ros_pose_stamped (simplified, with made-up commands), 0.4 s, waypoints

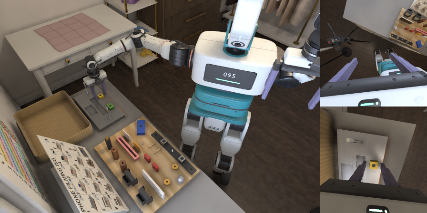R 85 -727 38, 0 0 -100, -85 52 0, 56. L 325 183 536, 0 0 -100, 0 -100 0, 128. Base. Camera 915 -40 1052, -63 -22 -75, -32 95 -1
right_pose: {position: {x: 0.0851, y: -0.7268, z: 0.0381}, orientation: {x: -0.488, y: 0.873, z: 0.001, w: 0.001}}
right_gripper: {position: 0.0558}
left_pose: {position: {x: 0.3248, y: 0.1828, z: 0.5359}, orientation: {x: 1.000, y: 0.000, z: 0.000, w: 0.001}}
left_gripper: {position: 0.1280}
base: {forward: 0.0000, left: 0.0000, turn_left: 0.000}

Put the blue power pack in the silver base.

right_pose: {position: {x: 0.0849, y: -0.7267, z: 0.0454}, orientation: {x: -0.488, y: 0.873, z: 0.001, w: 0.000}}
right_gripper: {position: 0.0570}
left_pose: {position: {x: 0.3248, y: 0.1829, z: 0.5360}, orientation: {x: 1.000, y: 0.001, z: 0.000, w: 0.001}}
